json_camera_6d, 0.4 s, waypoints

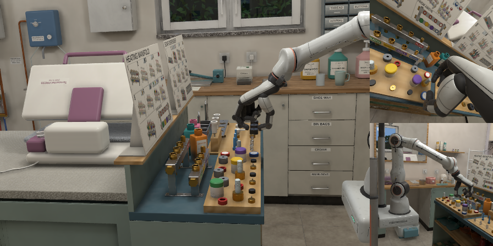R 255 28 1617, 5 97 25, -91 -5 41, 15, tips 24 40 155, 25 92 156, 9 62 105, -14 57 94, -30 56 85. Base. Camera 1435, -5 -97 -25
{"arm": {"position": [0.255, 0.028, 1.617], "rotation": [-0.414, 0.246, -0.877, -0.909, -0.054, 0.414], "gripper": 0.015, "thumb": [0.024, 0.040, 0.155], "index": [0.025, 0.092, 0.156], "middle": [0.009, 0.062, 0.105], "ring": [-0.014, 0.057, 0.094], "little": [-0.030, 0.056, 0.085]}, "base": [0.000, 0.000, 0.000]}

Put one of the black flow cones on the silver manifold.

{"arm": {"position": [0.253, 0.050, 1.611], "rotation": [-0.787, 0.197, -0.584, -0.614, -0.171, 0.770], "gripper": 0.015, "thumb": [0.024, 0.041, 0.155], "index": [0.024, 0.093, 0.156], "middle": [0.009, 0.062, 0.105], "ring": [-0.015, 0.057, 0.094], "little": [-0.030, 0.056, 0.085]}, "base": [0.000, 0.000, 0.001]}
